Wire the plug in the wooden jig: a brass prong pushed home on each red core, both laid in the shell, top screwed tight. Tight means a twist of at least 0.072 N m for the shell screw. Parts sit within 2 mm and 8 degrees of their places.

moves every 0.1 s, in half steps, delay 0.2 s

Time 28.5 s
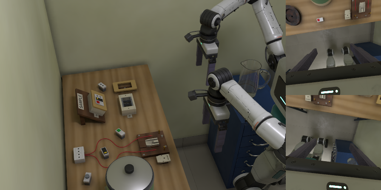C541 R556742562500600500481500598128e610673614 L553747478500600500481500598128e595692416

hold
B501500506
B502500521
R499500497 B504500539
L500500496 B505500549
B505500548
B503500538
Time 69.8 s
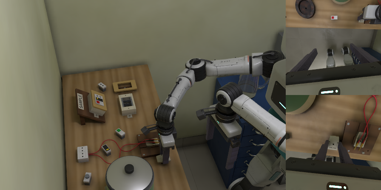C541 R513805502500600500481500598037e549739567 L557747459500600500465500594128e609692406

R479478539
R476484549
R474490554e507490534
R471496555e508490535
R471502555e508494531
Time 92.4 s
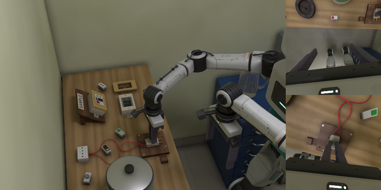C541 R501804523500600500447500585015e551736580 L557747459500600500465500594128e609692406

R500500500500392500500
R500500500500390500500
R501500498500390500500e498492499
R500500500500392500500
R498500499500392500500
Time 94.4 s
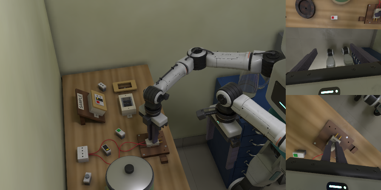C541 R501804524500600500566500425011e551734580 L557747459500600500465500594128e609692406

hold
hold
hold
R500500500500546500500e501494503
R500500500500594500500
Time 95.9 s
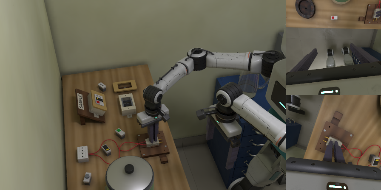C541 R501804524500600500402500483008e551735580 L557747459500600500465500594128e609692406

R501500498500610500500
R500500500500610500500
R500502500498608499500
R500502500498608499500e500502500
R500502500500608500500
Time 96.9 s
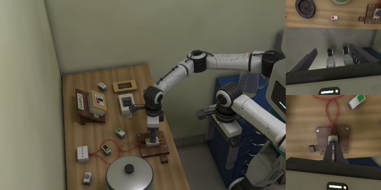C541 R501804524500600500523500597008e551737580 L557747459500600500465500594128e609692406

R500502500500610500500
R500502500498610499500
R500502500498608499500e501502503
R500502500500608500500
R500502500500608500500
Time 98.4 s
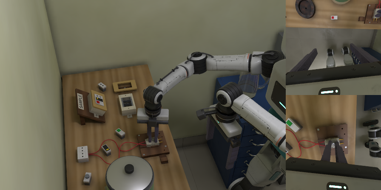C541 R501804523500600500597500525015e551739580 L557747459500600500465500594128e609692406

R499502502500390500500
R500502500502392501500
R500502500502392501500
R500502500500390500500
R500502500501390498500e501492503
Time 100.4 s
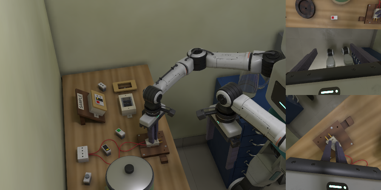C541 R501804524500600500461500408015e551735580 L557747459500600500465500594128e609692406

R500502500500392500500
R500502500500392500500e498490499
R500500500500398500500
R500500500500438500500
R500500500500480500500
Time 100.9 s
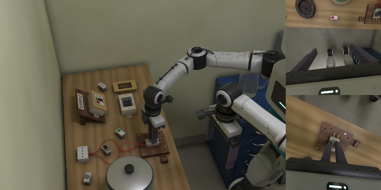C541 R501804524500600500563500422015e551733580 L557747459500600500465500594128e609692406

hold
R500500500500500500485
hold
hold
hold
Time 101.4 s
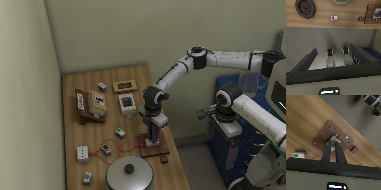C541 R501804524500600500566500425008e551733580 L557747459500600500465500594128e609692406

hold
hold
R500500500500546500500
R500500500500592500500
R500500500500608500500
R500500500500608500500e500500500
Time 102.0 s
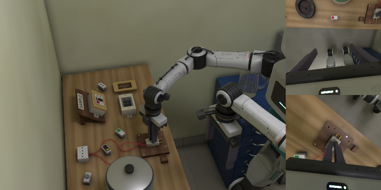C541 R501804524500600500546500411008e551734580 L557747459500600500465500594128e609692406

R500500500500608500500
R500500500500610500500
R500502500500610500500
R500502500500608500500e500500500
R501500498500608500500
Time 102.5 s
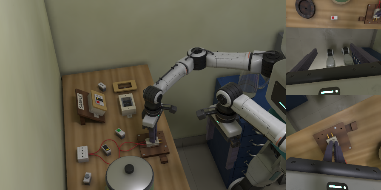C541 R501804524500600500446500416008e551735580 L557747459500600500465500594128e609692406

R500500500500608500500
R500500500500608500500
R500500500500610500500e500500500
R501502498500610500500
R501500498500608500500
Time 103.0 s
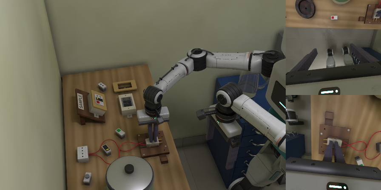C541 R501804524500600500400500504008e551735580 L557747459500600500465500594128e609692406

R500502500498608499500
R500502500498608499500e500504500
R500502500500610500500
R500502500500610500500
R500502500500608500500e499502497
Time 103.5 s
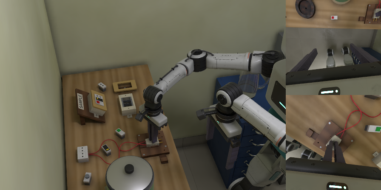C541 R501804524500600500453500588008e551737580 L557747459500600500465500594128e609692406

R500502500500608500500
R500502500500608500500
R500502500500608500500
R500502500500610500500e502504501
R500502500500610500500
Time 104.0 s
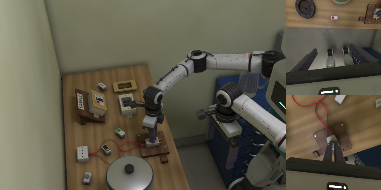C541 R501804524500600501552500585008e551738579 L557747459500600500465500594128e609692406

R500502500500608500500
R500502500500608500500e503504503
R500502500498610499500
R500502500500602500510
R500502500500562500507
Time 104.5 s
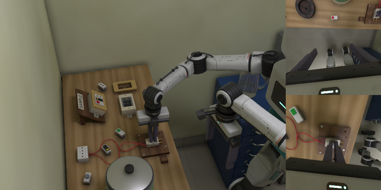C541 R501804524500600500599500487008e551740580 L557747459500600500465500594128e609692406

R500502500500522500500
R500502500
R500502500500492500500
R500502500500452500500
R500502500500412500500e500490504
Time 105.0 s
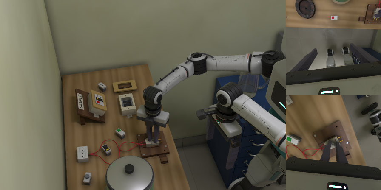C541 R501804524500600500592500460015e551740579 L557747459500600500465500594128e609692406

R500502500500394500500
R499502502500390500500
R499502502500390500500
R499502502500390500500
R497502501502392501500e498490499
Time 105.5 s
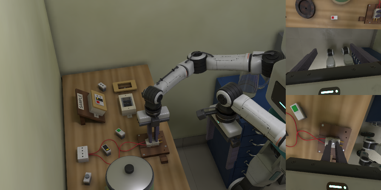C541 R501804524500600500590500544015e551739580 L557747459500600500465500594128e609692406

R498502499502392501500
R500502500500392500500
R503502499501390498500
R502502501501390498500e501494503
R502502501500392500500
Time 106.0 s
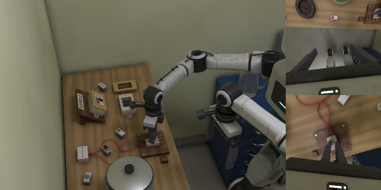C541 R501804524500600500508500600015e551737580 L557747459500600500465500594128e609692406

R499500502500392500500
R500500500500390500500
R498500499500390500500e501494503
R501500498500392500500
R501500498500392500500
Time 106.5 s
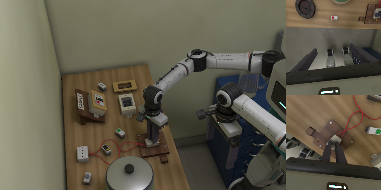C541 R501804524500600500417500556015e551736580 L557747459500600500465500594128e609692406

R500500500500392500500e498492499
R498500499499392502500
R498500499499390502500
R500500500500390500500
R500500500500392500500
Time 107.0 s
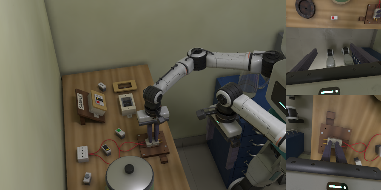C541 R501804524500600500415500448015e551735580 L557747459500600500465500594128e609692406

R500500500500392500500e498490499
R500500500500392500500
R500500500500392500500
R500502500500392500500
R500500500500390500500
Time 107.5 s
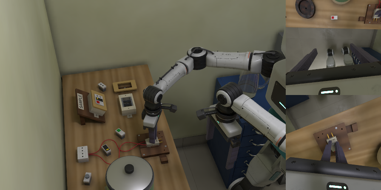C541 R501804524500600500491500400015e551734580 L557747459500600500465500594128e609692406

R500500500500398500500e501494503
R500502500500438500500
R500500500500480500500
hold
R500500500500500500485
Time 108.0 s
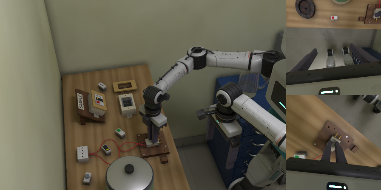C541 R501804524500600500565500424015e551733580 L557747459500600500465500594128e609692406

hold
hold
hold
hold
hold
hold
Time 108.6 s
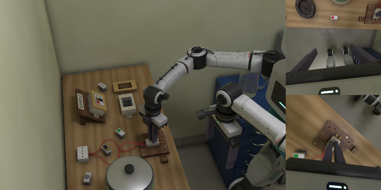C541 R501804524500600500565500424008e551733580 L557747459500600500465500594128e609692406

hold
R500500500500546500500
R500500500500592500500
R501500498500608500500
R501500498500608500500e500498500
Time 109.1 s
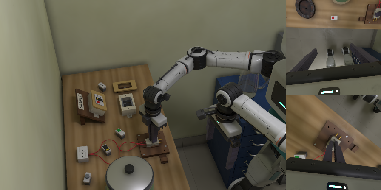C541 R501804524500600500545500411008e551734580 L557747459500600500465500594128e609692406

R500502500500608500500
R500500500500608500500
R500500500500608500500
R500500500500608500500e500500500
R500500500500610500500
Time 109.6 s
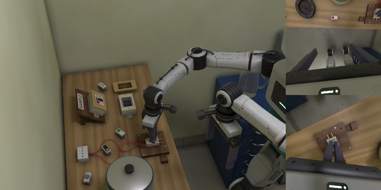C541 R501804524500600500438500422008e551735580 L557747459500600500465500594128e609692406

R500500500500610500500
R500502500500608500500
R500502500500608500500e500500500
R500500500500608500500
R500500500500608500500
